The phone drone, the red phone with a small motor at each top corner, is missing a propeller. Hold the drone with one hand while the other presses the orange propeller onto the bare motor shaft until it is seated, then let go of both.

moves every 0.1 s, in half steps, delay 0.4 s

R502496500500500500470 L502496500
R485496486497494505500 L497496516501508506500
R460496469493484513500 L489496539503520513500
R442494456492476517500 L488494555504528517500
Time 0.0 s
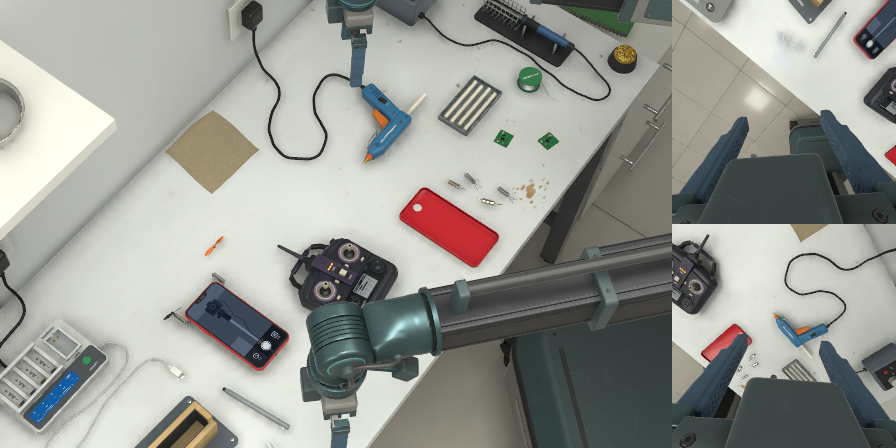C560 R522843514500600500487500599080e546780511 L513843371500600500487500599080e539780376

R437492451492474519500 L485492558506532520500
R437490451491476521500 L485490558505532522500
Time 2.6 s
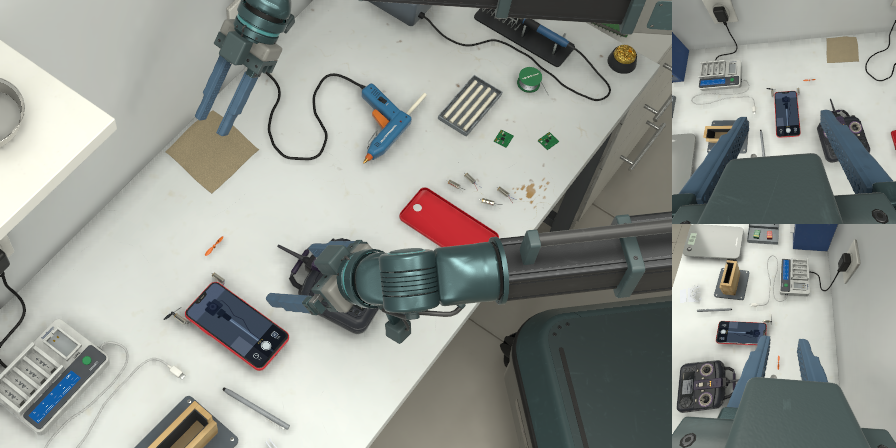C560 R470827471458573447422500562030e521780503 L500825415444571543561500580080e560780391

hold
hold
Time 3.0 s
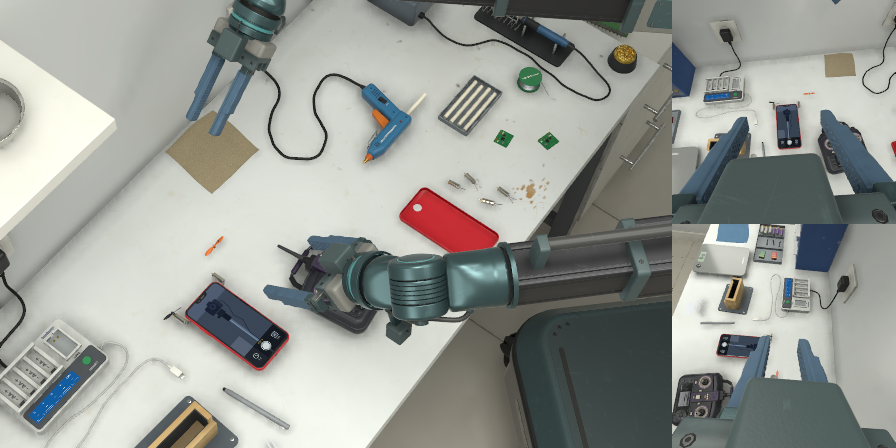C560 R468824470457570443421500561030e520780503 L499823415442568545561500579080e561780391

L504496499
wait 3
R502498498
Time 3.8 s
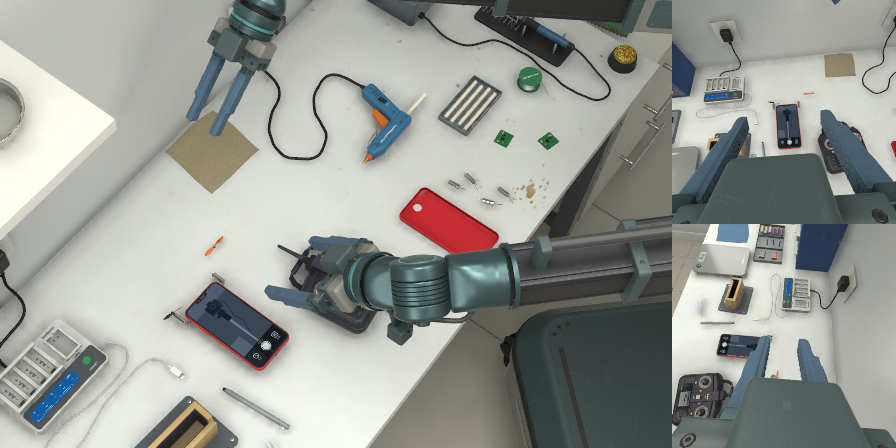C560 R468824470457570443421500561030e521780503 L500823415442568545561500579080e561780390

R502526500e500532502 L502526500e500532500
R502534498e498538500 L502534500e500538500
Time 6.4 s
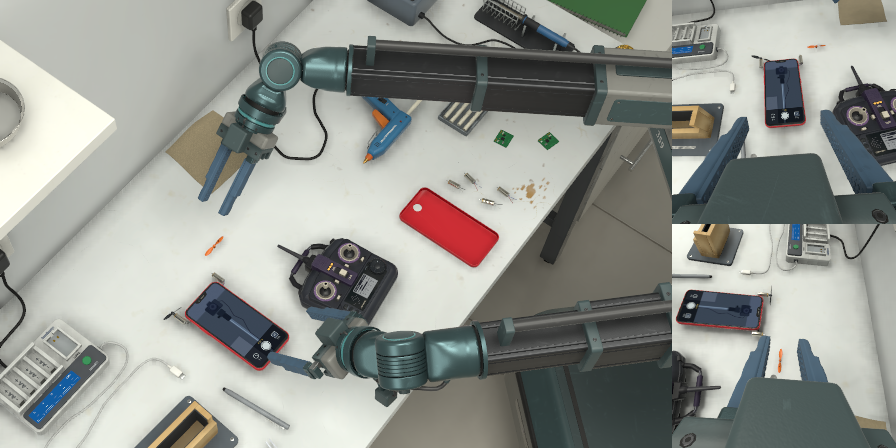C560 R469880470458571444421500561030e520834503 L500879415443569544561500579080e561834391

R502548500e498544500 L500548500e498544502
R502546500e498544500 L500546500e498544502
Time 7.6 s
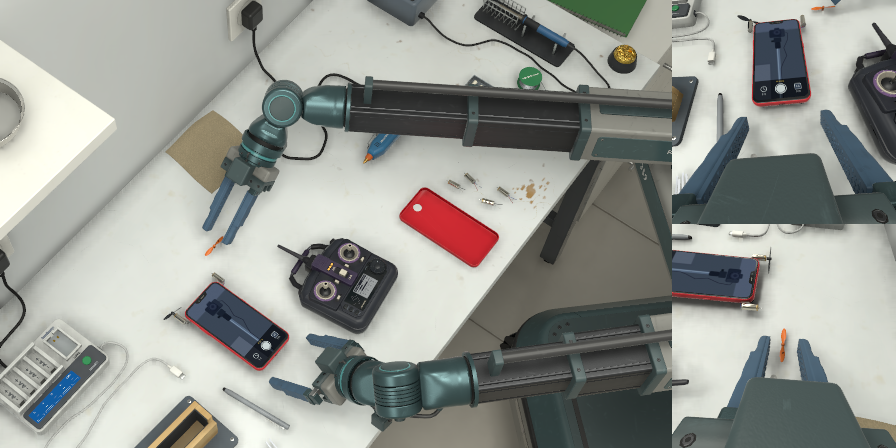C560 R469903470457570443421500561030e521859503 L500902415442568545561500579080e561859390

R496510491508500493484 L478514518492500490500
R497510495508502493500 L478506518
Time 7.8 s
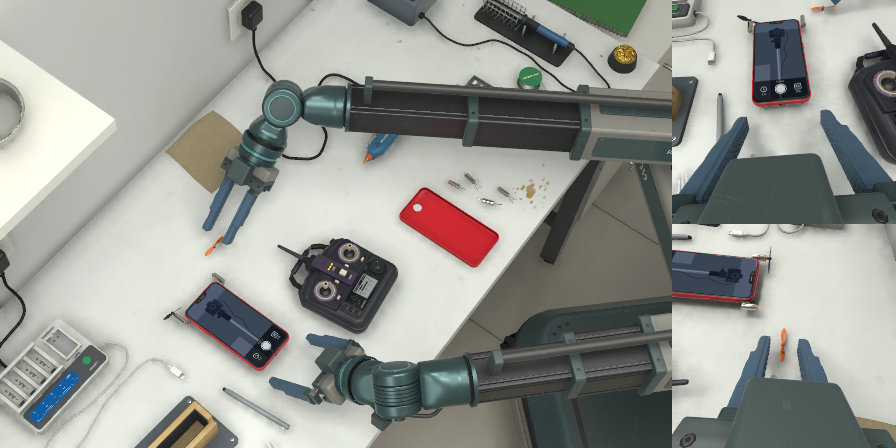C560 R468903469457571444421500561030e520859503 L499902416443569544561500579080e560859391

R498508498507500495500 L475500521498500498500
R501504496505500497500 L468498526
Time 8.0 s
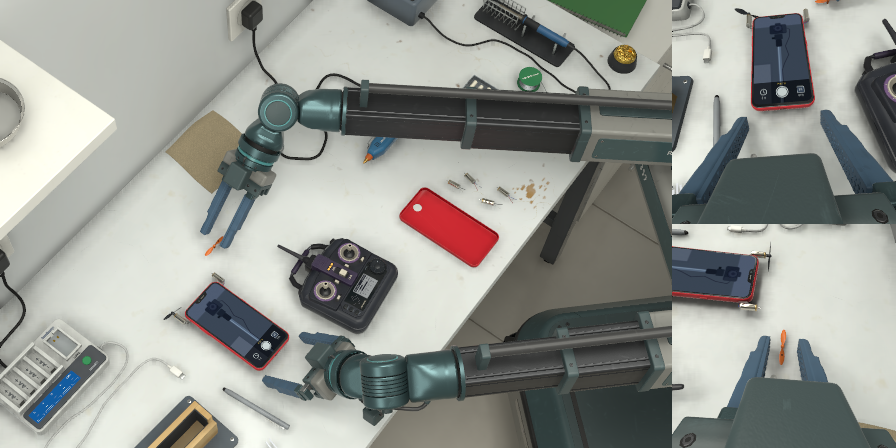C560 R467905468459573446420499560026e518859500 L496905417446573542561500579080e555859394

R502502498503500497500 L458496534
L453496537
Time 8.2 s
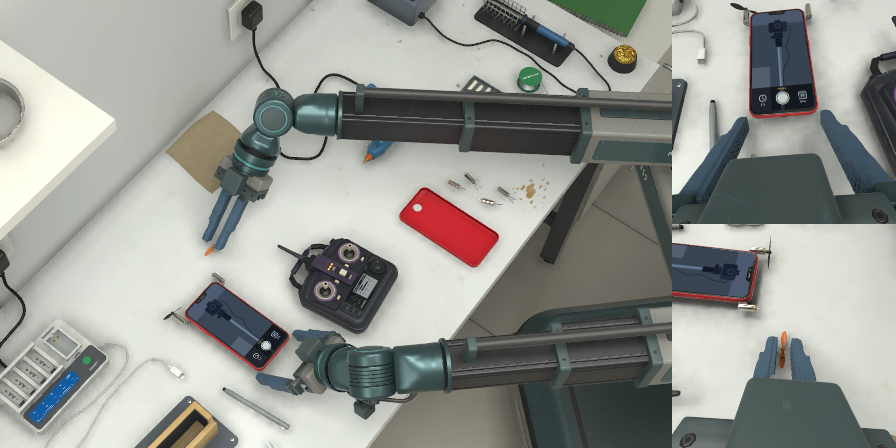C560 R467906467460575447420500560014e517859499 L494906419448575540561500580080e553859395

L455496535
L463496529
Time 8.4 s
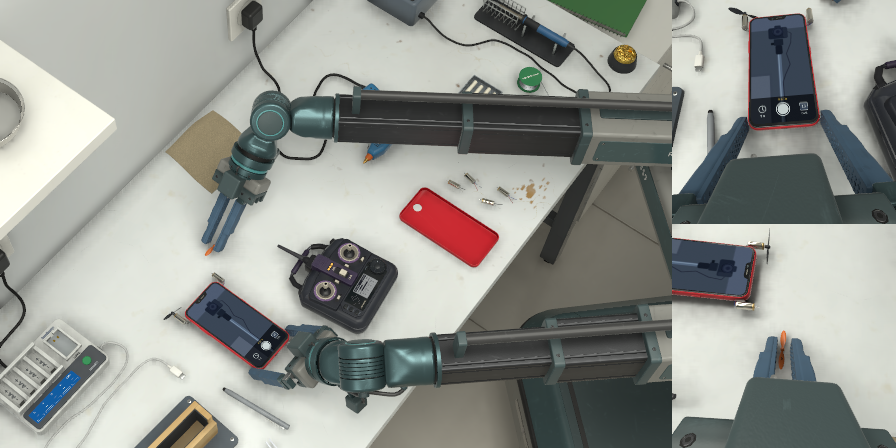C560 R467907467461577449420500560014e516859498 L490906422448576540561500580080e548859399

L472496523
L485496511
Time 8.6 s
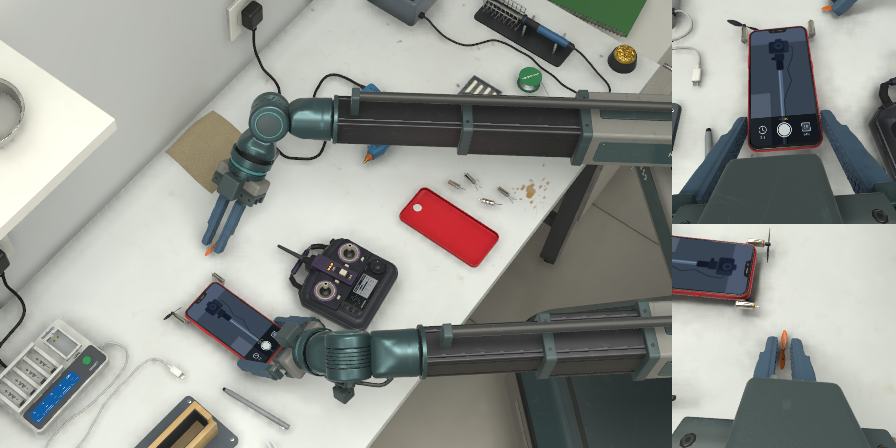C560 R467908467462578450420500560014e515859497 L484906426448576540561500580080e543859402

hold
hold
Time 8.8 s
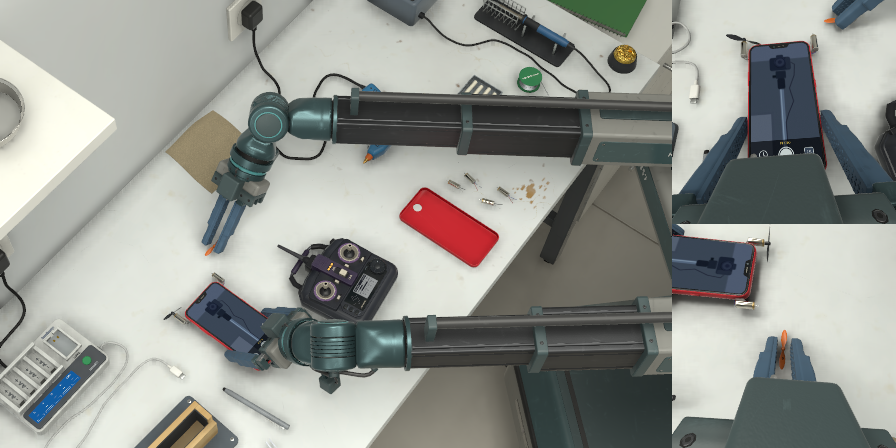C560 R467908467462578450420500560014e515859497 L480907430448576540561500579080e538859405

L502496498500500500460
L502496498500500500460
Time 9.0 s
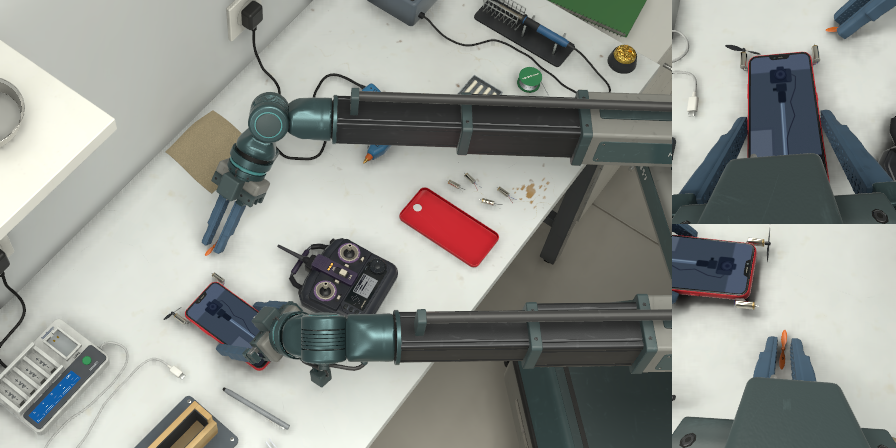C560 R467908467462578450420500560014e515859497 L478907431448576540561500580080e537859406

L502496500500500500460
hold
hold
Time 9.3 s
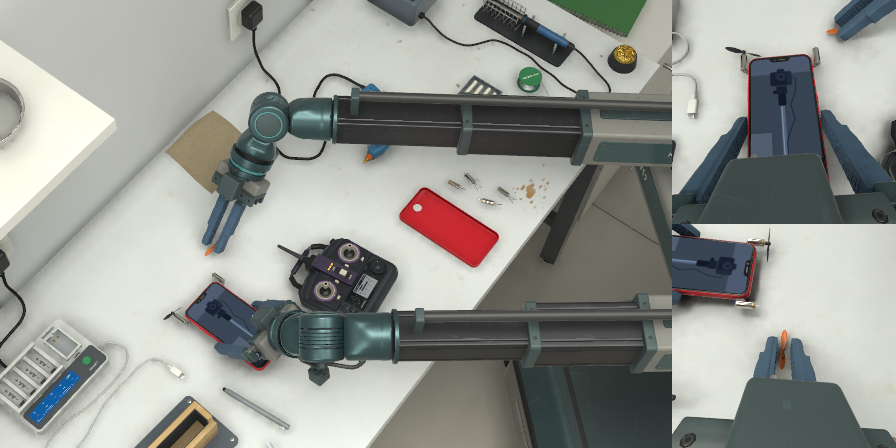C560 R467908467462578450420500560014e515859497 L478907431448576540561500580080e536859406

L502496498500500502490
L502496498500500502490
L502496500500500500490
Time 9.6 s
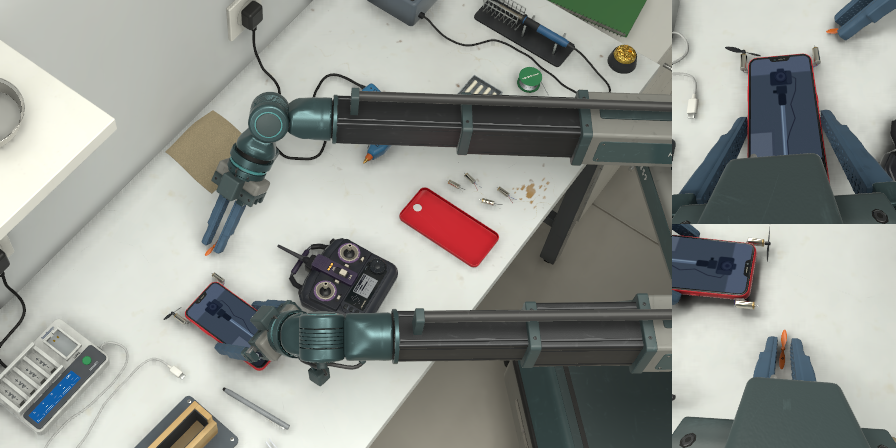C560 R467908467462578450420500560014e515859497 L478907431448576540561499580079e536859406

L500496500
hold
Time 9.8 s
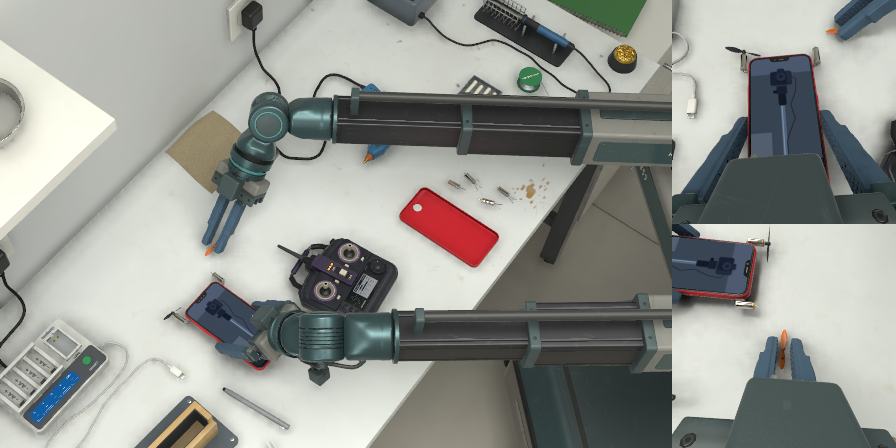C560 R467908467462578450420500560014e515859497 L478907431448576540561500580078e536859406

hold
hold
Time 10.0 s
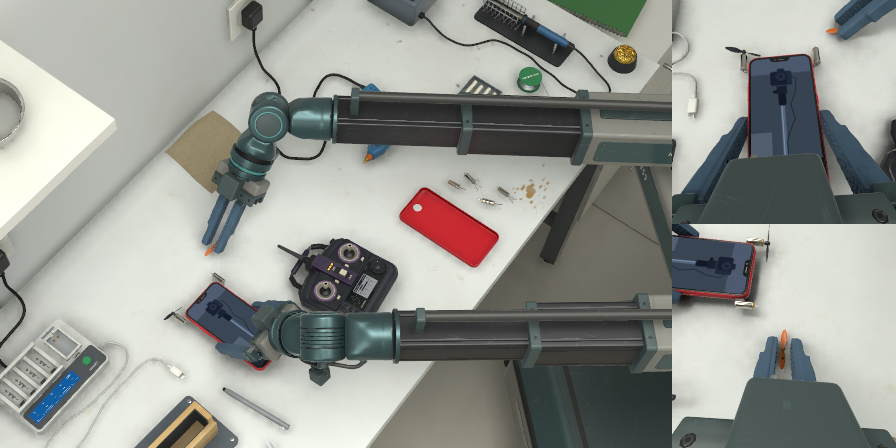C560 R467908467462578450420500560014e515859497 L478907431448576540561500580078e536859406

hold
hold
R500496500500500500497
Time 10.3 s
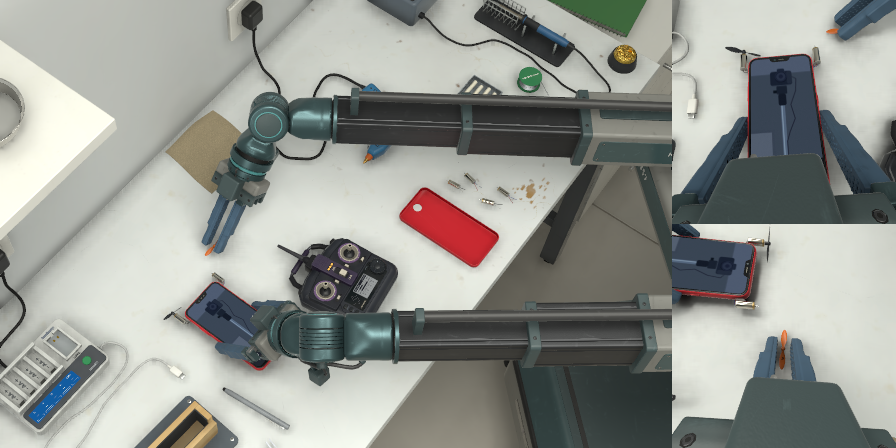C560 R467908467462578450420500560014e515859497 L478907431448576540561500580078e536859406

R500496500500500500496
hold
R502496498
R502496498500500500497
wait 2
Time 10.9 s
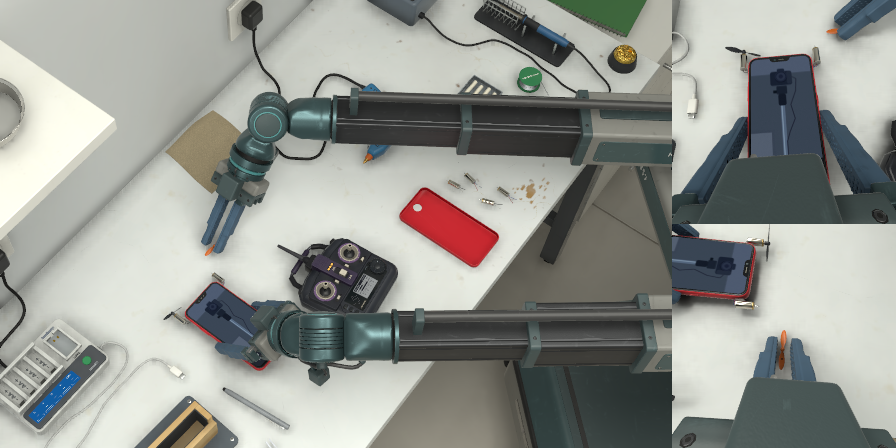C560 R467908467462578450420500560014e515859497 L478907431448576540561500580078e536859406

R502496500500500502497
hold
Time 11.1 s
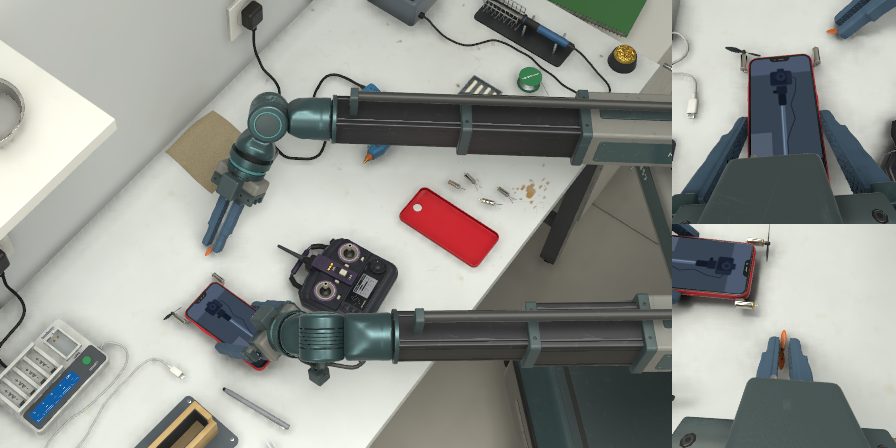C560 R467908467462578450420500560005e515859497 L478907431448576540561500580078e536859406

R502496500500500500500
R502496500500500500509
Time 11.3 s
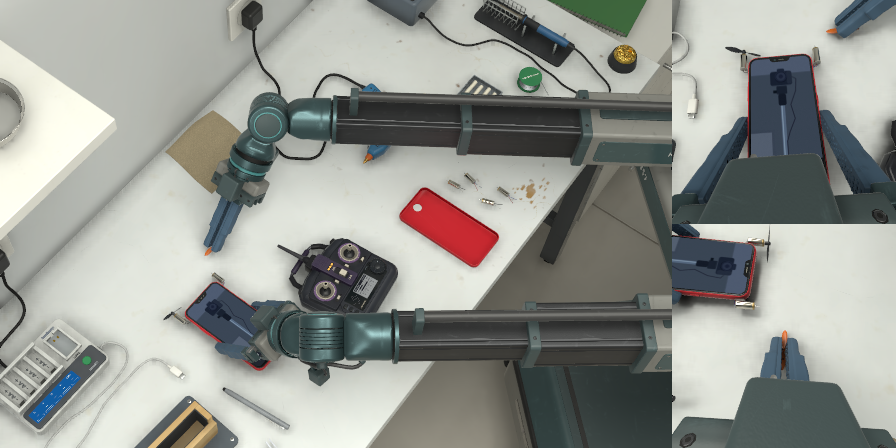C560 R467908467462578450420500560005e515859497 L478907431448576540561500580078e536859406

hold
hold
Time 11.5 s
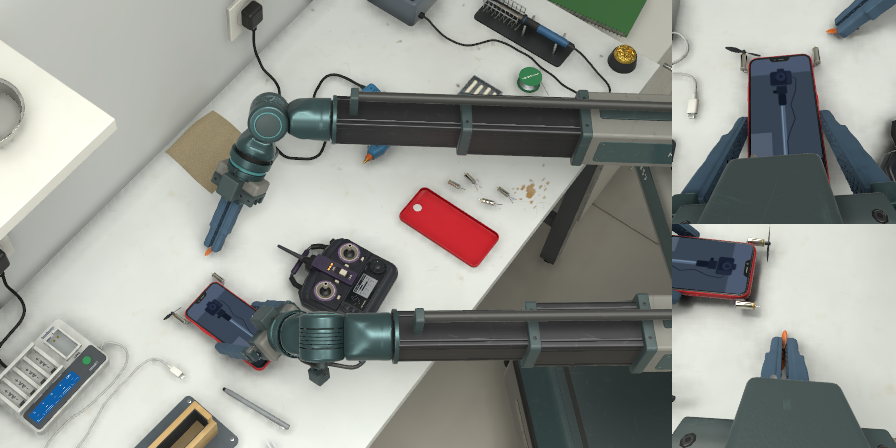C560 R467908467462578450420500560004e515859497 L478907431448576540561500580078e536859406

hold
hold
hold
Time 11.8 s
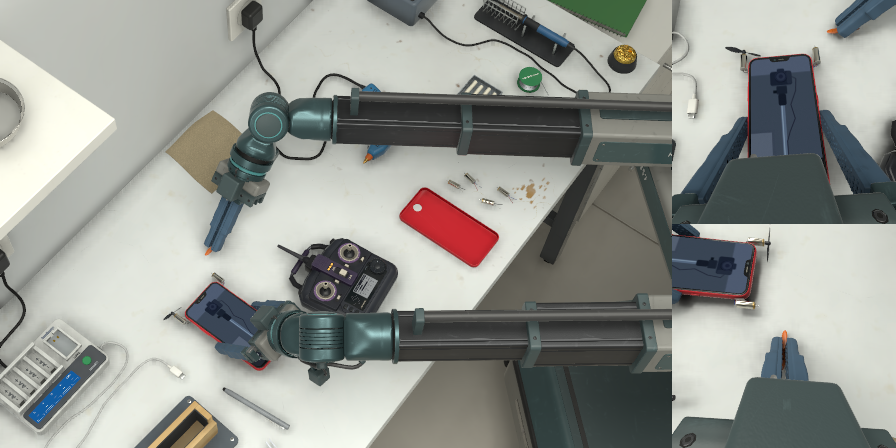C560 R467908467462578450420500560004e516859497 L478907431448576540561500580078e536859406

hold
hold
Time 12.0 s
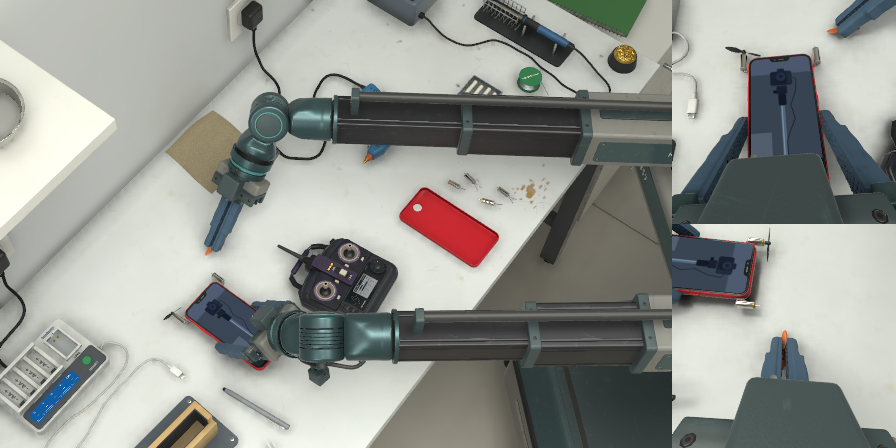C560 R467908467462578450420500560004e516859497 L478907431448576540561500580078e536859406

R501482496486502497490 L502488500503500505500
R501466494471506494500 L500480500506500510500
R503456497463506490500 L500476500508500510500
R504454499464506488500 L500476500508500510500
R503456503464506486500 L500474502508500512500
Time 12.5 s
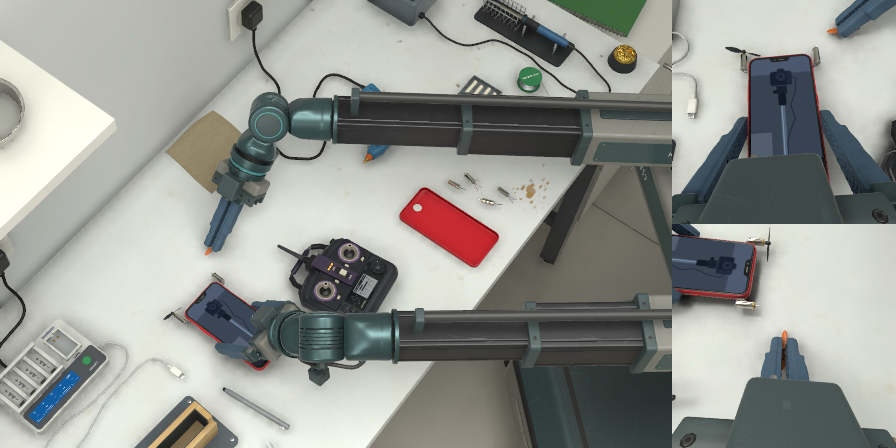C560 R467908467462577449420501560004e516859497 L478906431448575540561500580078e536859406

R505454505467506484500 L502470502510502512500
R507454508467504482500 L502468502510508512500
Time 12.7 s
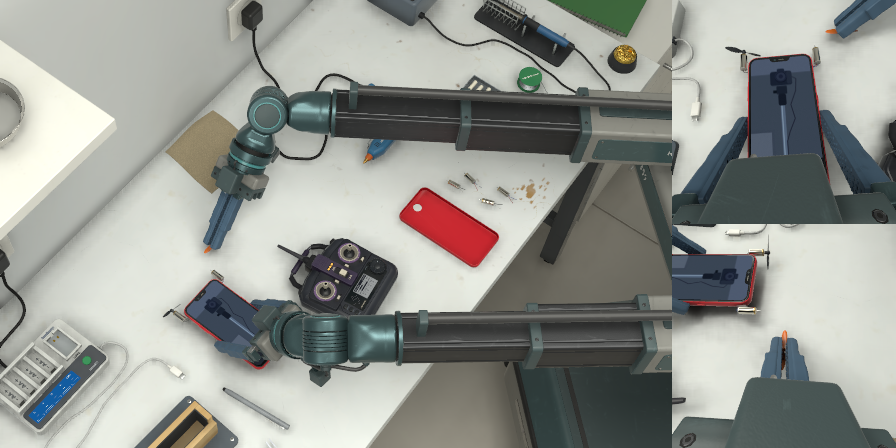C560 R467903466464570439423514562004e515859503 L478904431445572542561500580078e538859405

R507456508467504481500 L502466502512514513500
R508456510470504477500 L501466504512518513500
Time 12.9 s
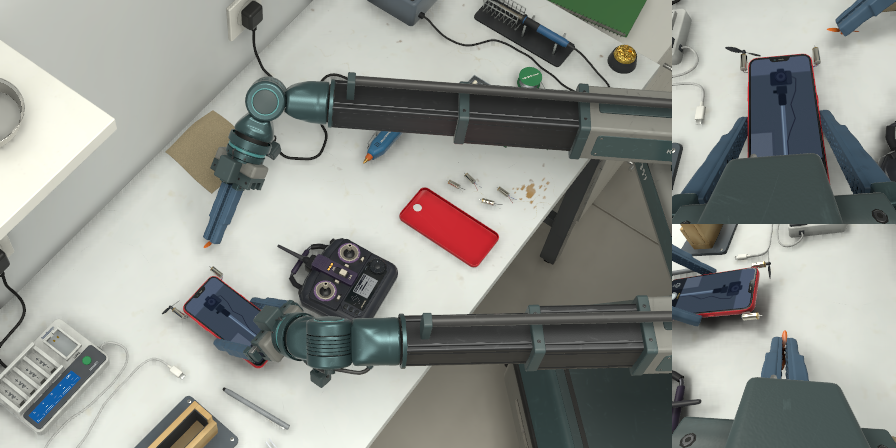C560 R467899466465563431425526561004e514859507 L478902431442568544561500580078e540859404

R510458508470504477500 L503464505512522513500
R511458506473504476500 L505464505512526513500
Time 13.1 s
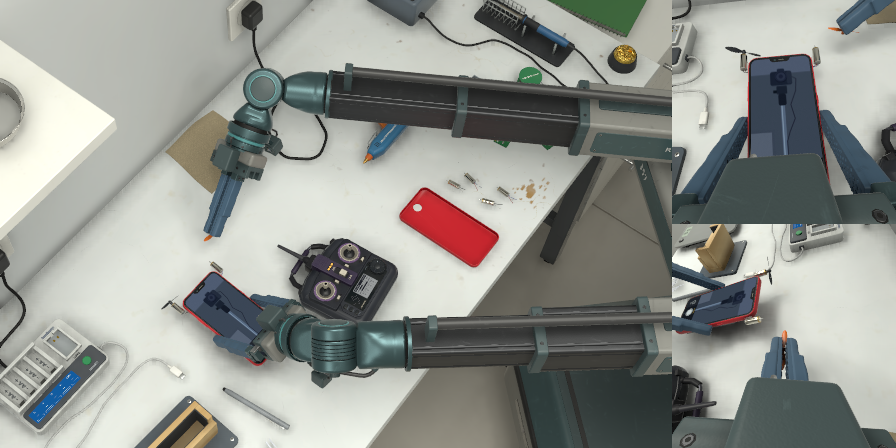C560 R468895467468557424428538558004e513859511 L478899432440564548563500578078e541859402

R512458503473504474500 L505466507512530511500
R513462497475504472500 L505470505510530508500
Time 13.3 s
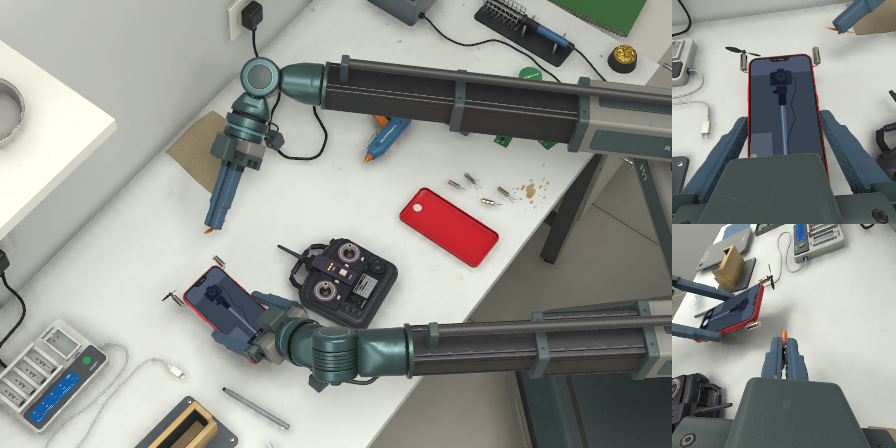C560 R468891468471550418433550555004e511859515 L478896432441559555568499574078e540859399

R516464493476504470500 L505474503509528506500
R517466489478506471500 L505482503505522503500
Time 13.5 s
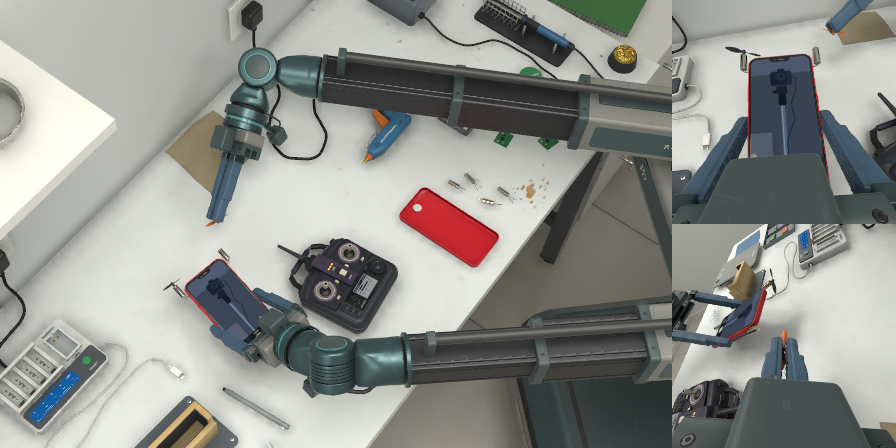C560 R469887469474544414439561550004e510859519 L478893433444554563574500567078e539859395

R516470485480508469500 L506490501502516502500
R516476481485508468500
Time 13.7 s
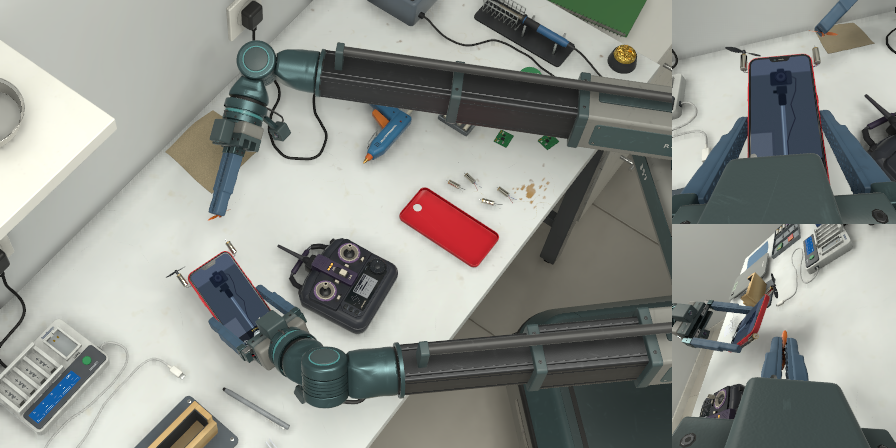C560 R470883469477538411446572545004e510859520 L478890433450549571581500558078e535859392

R515482481487508468500
R511486486490508473500 L502494500
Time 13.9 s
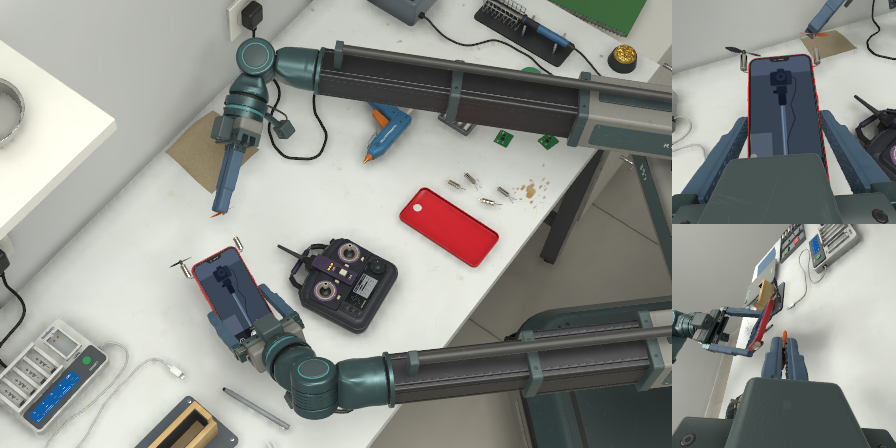C560 R472880468479533408456581539004e510859521 L479889434455547576586500551078e532859389

R506490489494508480500
hold
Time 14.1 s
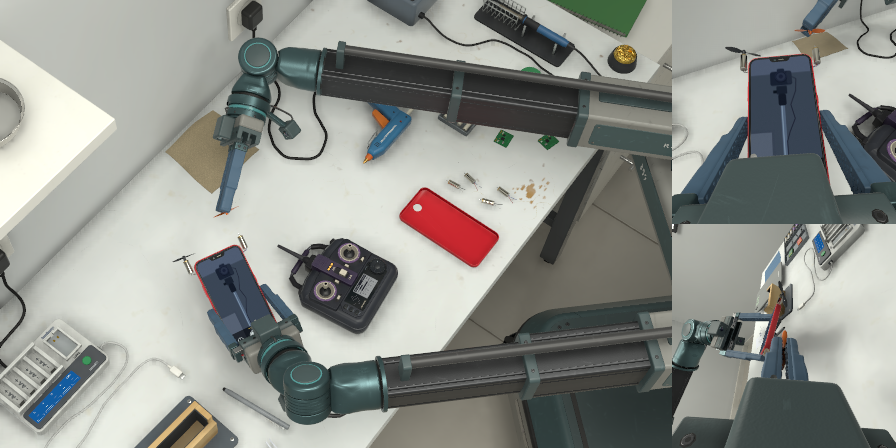C560 R473878467479530407464586536004e511859520 L479889434458547578588500548078e531859388

hold
R502496500500500500500
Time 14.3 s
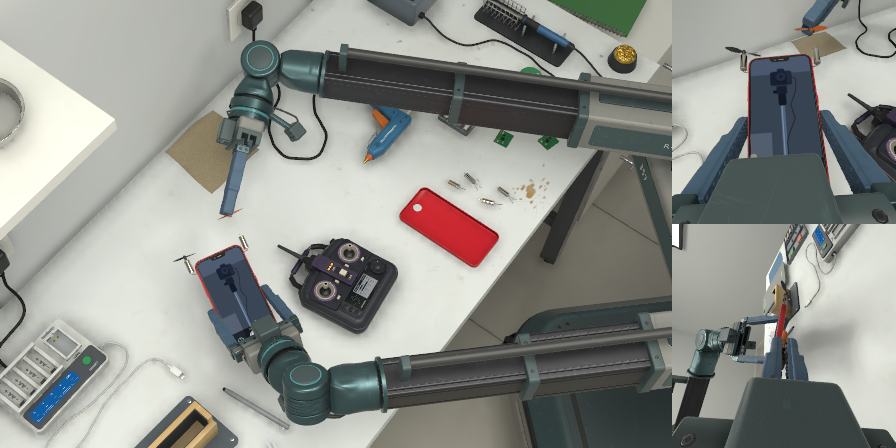C560 R474877465480528406476591533004e511859519 L479889434458547578588500548078e531859388

hold
R502496498
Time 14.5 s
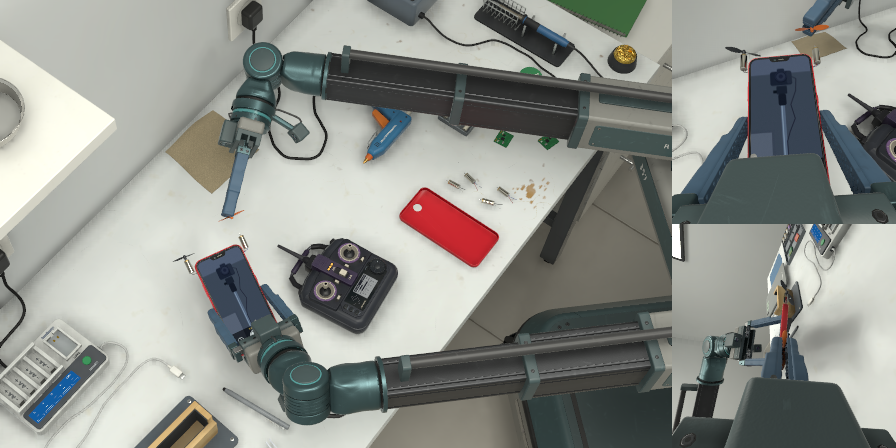C560 R475877464479528406482593532004e512859518 L479888434458547578588500548078e531859388

R508500492501500496500
R512504484503502495500
R512504484503502495500
R509502488503502495500
R506500493
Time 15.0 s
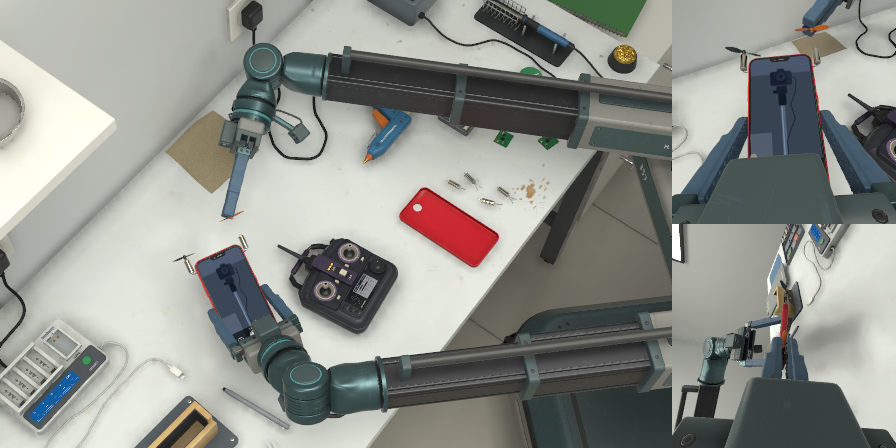C560 R475877463479528406483593532004e513859517 L479889434457547577588500548078e531859388

R505498495
R505498495
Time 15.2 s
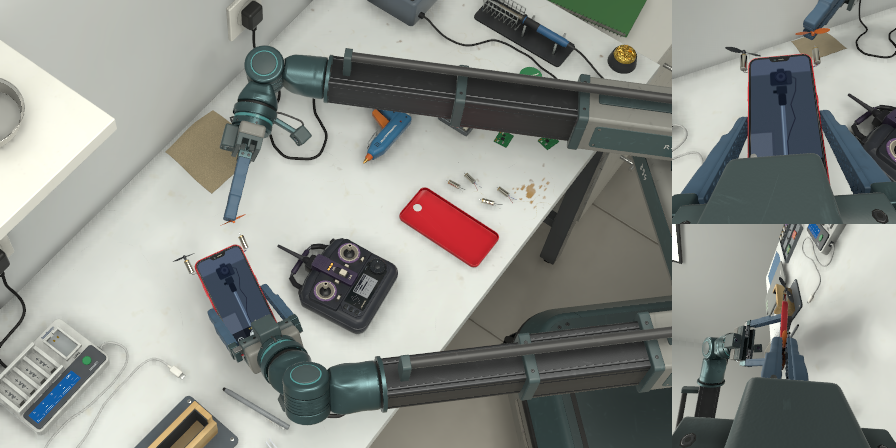C560 R476878461479530407485593533004e514859515 L479889434457547577588500548078e531859388

R505498495500500498500
R503498495500502498500
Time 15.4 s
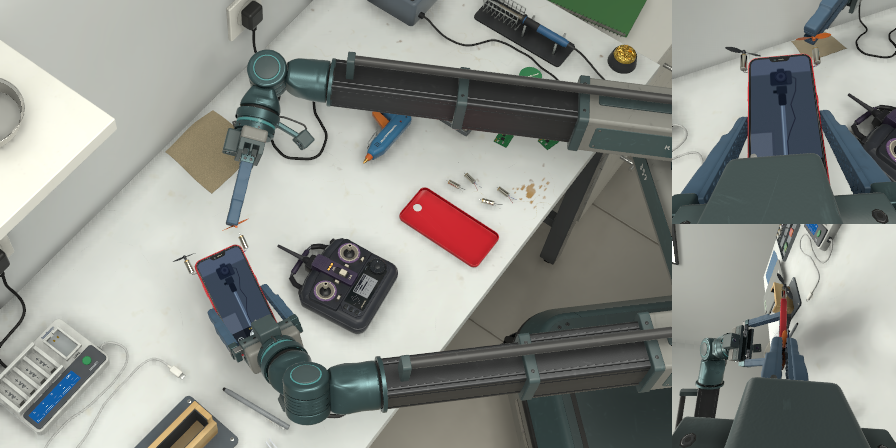C560 R477879460479531407487593534004e515859515 L479889434457547577588500548078e531859388

R503498495
R505498495
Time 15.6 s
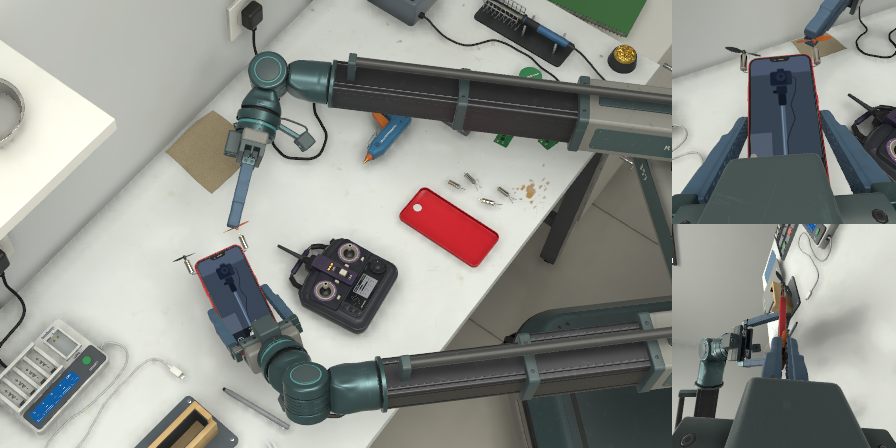C560 R477879460479531407488593534004e515859514 L479889434457547577588500548078e531859388

R505498495500500498500
L502494500502500500500
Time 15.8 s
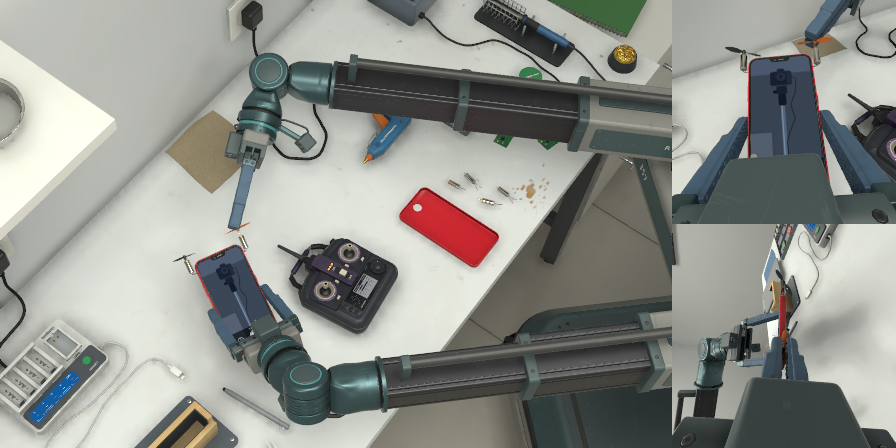C560 R477879459479532407488593534004e515859514 L479889434457547577588500548078e531859388

hold
hold
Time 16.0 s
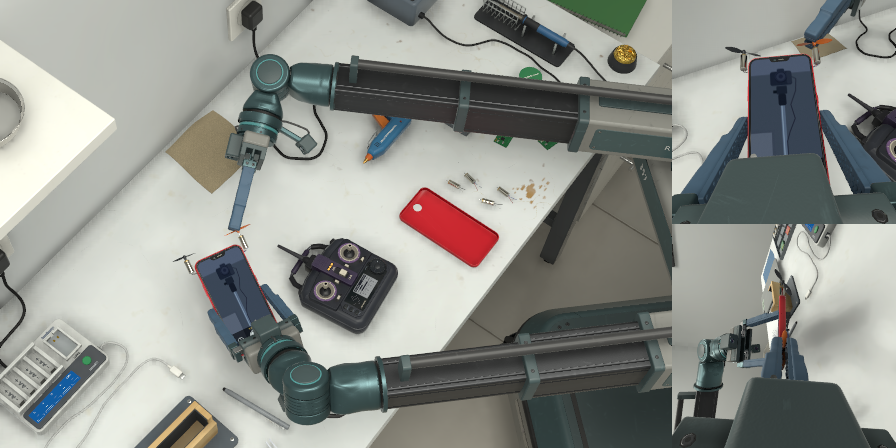C560 R477879459478532408489593535004e516859513 L479889434457547577588500548078e531859388

R499492504500498502500
R498490508499498504500
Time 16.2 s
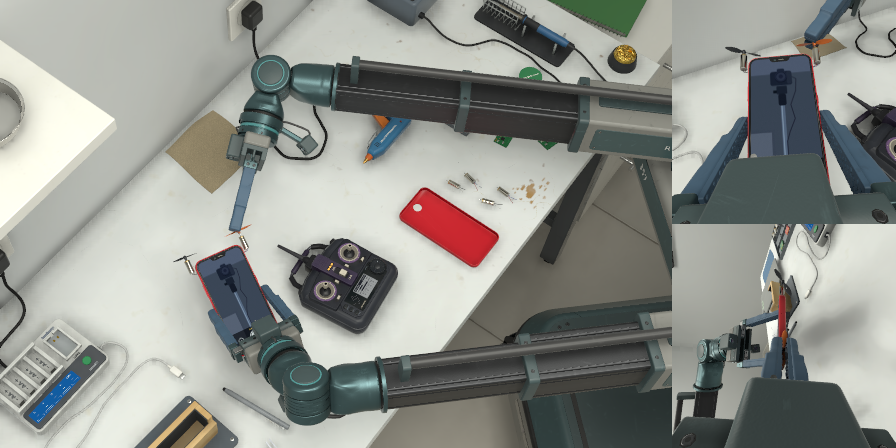C560 R477879459479532408490593535004e516859513 L479889434458547577588500548078e531859388

R499492506
R502494498
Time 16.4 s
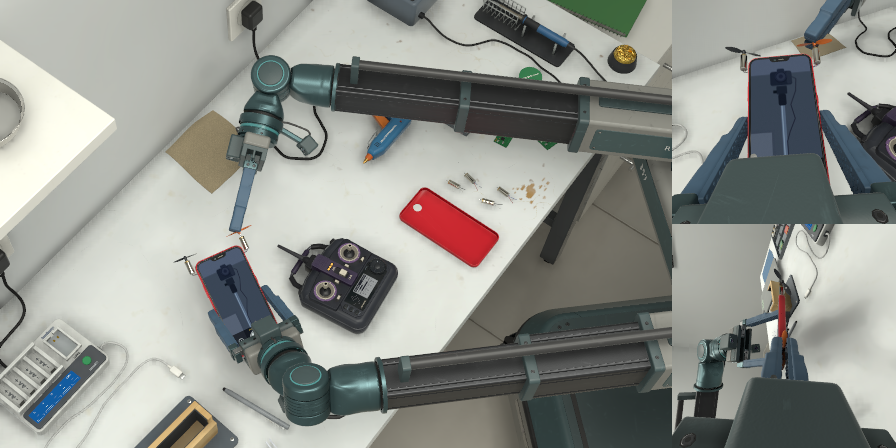C560 R478879459479532408490593535004e516859513 L479889433458547578588500548078e531859388

R503496495
R503498495500500498500
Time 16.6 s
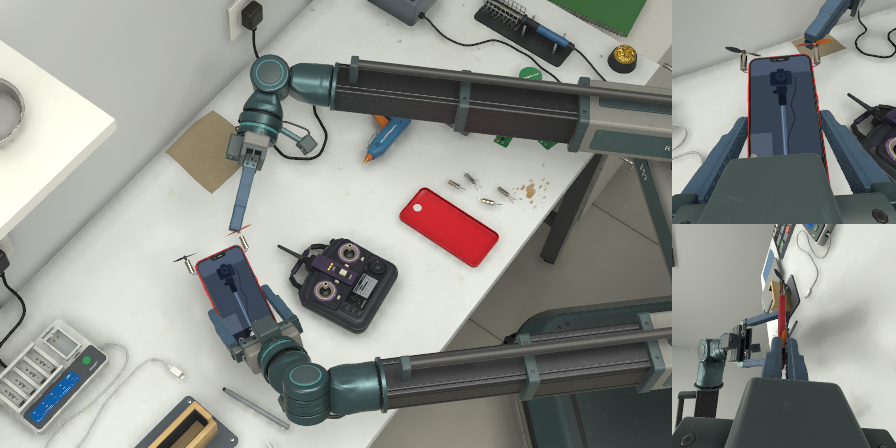C560 R477879460479531407488593534004e515859514 L479888434458547578588500548078e531859388

R505498497
R505498497
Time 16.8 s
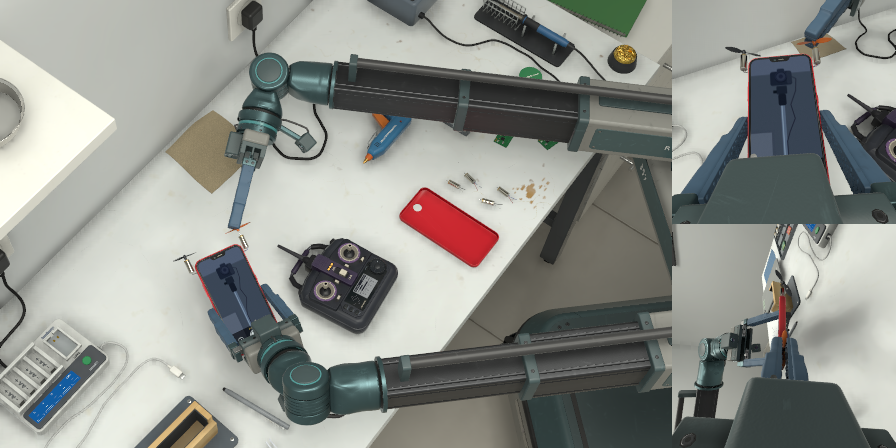C560 R477879460479531407488593534004e515859514 L479888434458547578588500548078e531859388

hold
R503496497500500500500 L500494500
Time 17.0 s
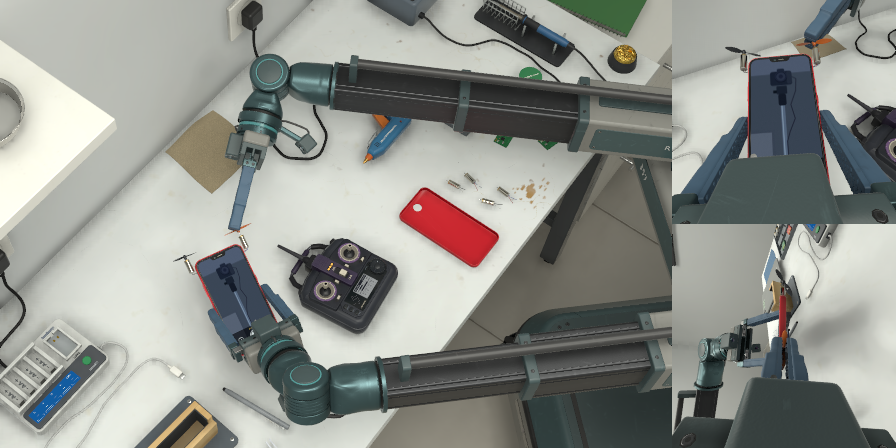C560 R477879459479532407489593534004e515859513 L479888434458547578588500548078e531859388

hold
hold
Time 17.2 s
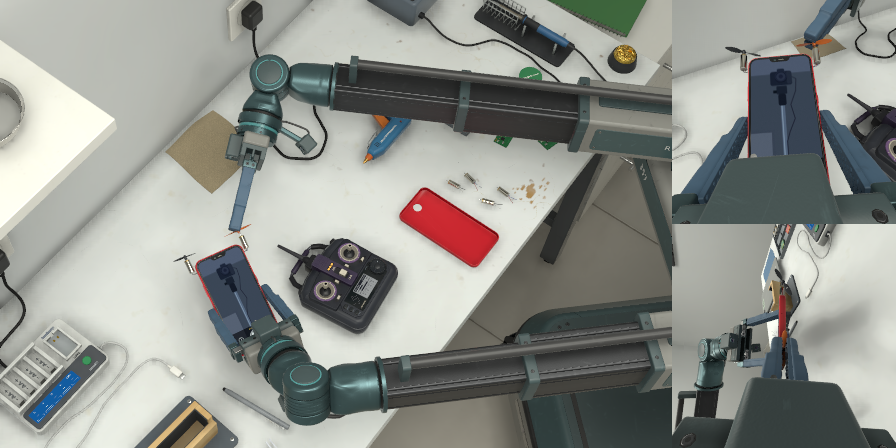C560 R477879459479532408489593535004e516859513 L479889434458547578588500548078e531859388

R502494502500500502500
R498492508499498504500
R499492506
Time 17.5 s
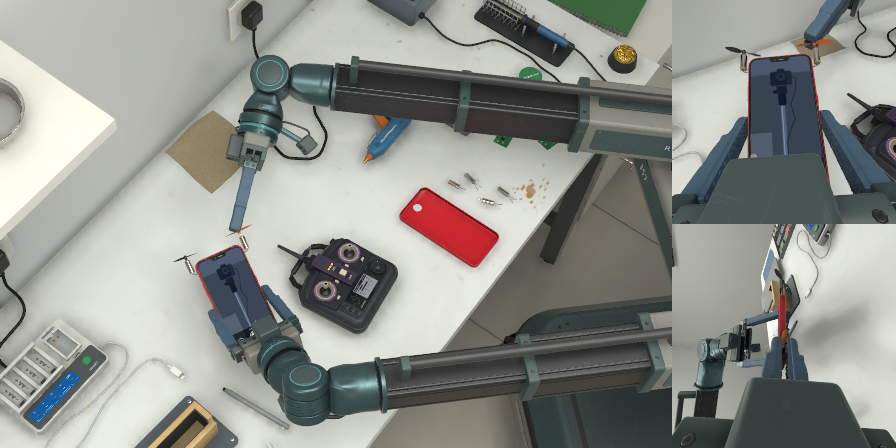C560 R477879459479532408489593535004e516859513 L479889434458547578588500547078e531859388

R500494500500500500500
R503496495
R505498495500502498500 L502496498500500500500
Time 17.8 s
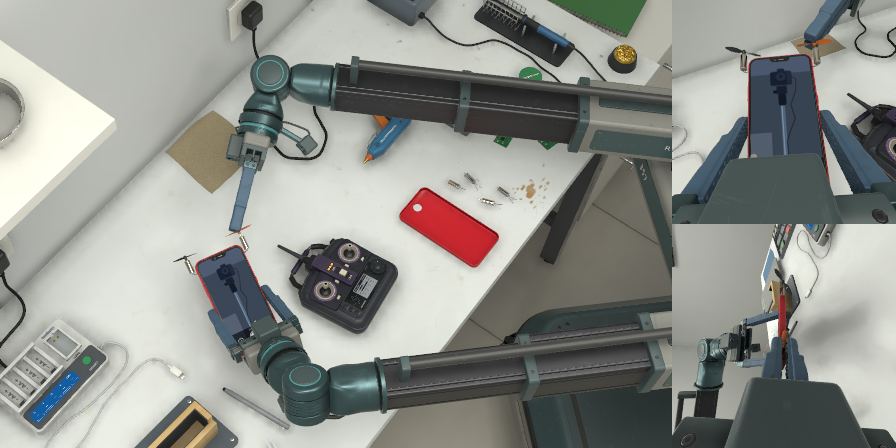C560 R477879459479532408488593534004e515859514 L479888434458547578588500548078e531859388

R505498495
hold
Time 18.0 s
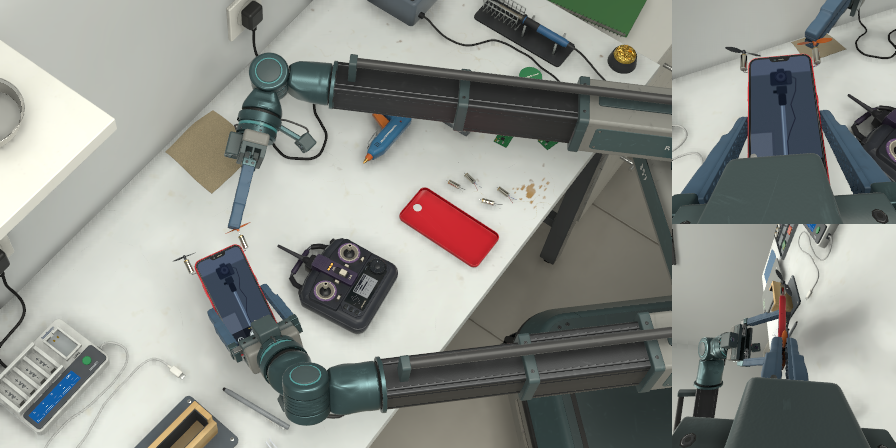C560 R477879460479531407487593534004e515859514 L479888434458547578588500548078e531859388

hold
hold
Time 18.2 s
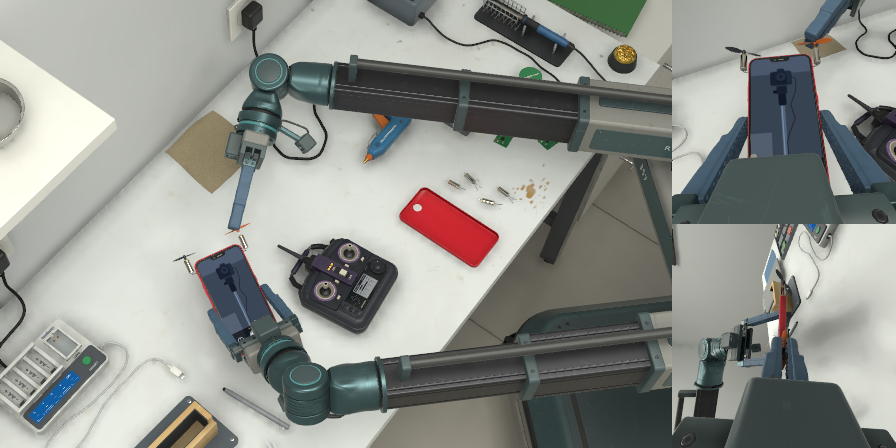C560 R477879459479531407488593534004e516859513 L479888434458547578588500548078e531859388

R502494502
R498492508500498502500
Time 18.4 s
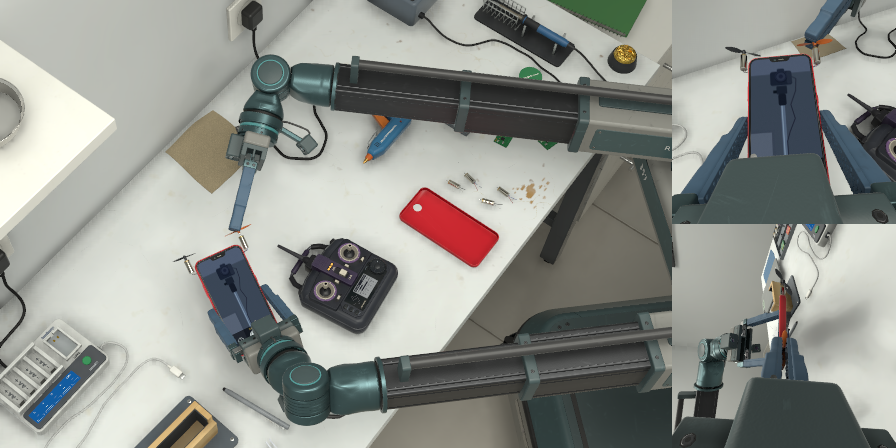C560 R477879459478532408489593534004e516859513 L479889434458547578588500548078e531859388

hold
R500494500 L502494500
R503496495
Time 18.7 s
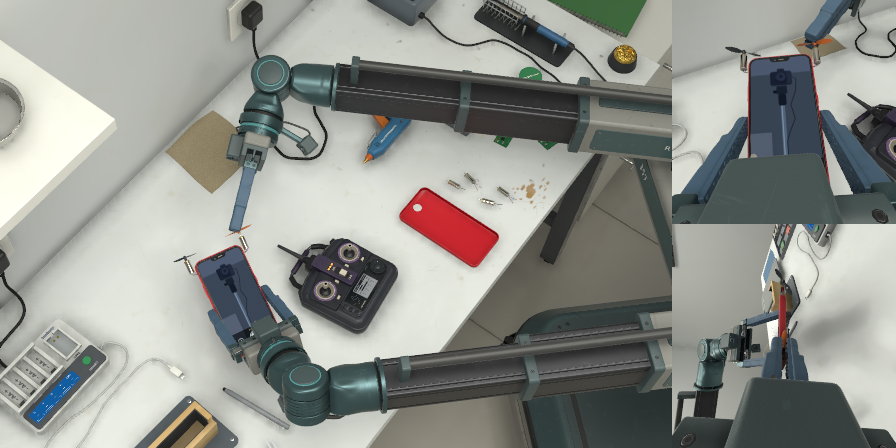C560 R477879459479532408489593534004e516859513 L479889434458547578588500548078e531859388

R505498495
R505498495500502498500
